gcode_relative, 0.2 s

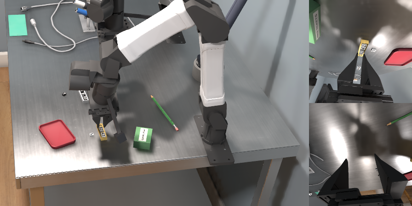R 269 1 102, -3 0 -100, -5 100 0, 75. L 369 250 23, 7 -45 -89, 99 13 1, 15. Camera 492 1324 939, -19 -77 -61, -98 17 9

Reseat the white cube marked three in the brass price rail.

T2 G91 G1 X0.2 Y0.9 Z0.1 A-0.2 B0.0 C0.2 S14.7
